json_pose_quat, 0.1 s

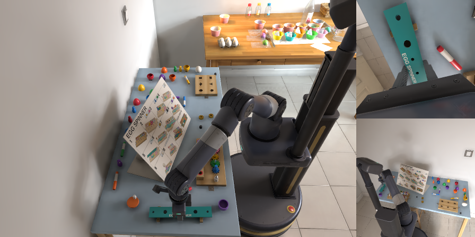R 468 453 24, 0 0 -100, 5 -100 0, 41. Base. Camera 407 874 957, 8 -71 -70, -100 -6 -5
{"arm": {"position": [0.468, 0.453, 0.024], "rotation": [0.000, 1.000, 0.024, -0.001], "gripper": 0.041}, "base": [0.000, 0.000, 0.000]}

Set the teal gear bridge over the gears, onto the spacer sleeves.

{"arm": {"position": [0.458, 0.436, 0.047], "rotation": [0.001, 0.996, 0.085, -0.001], "gripper": 0.031}}
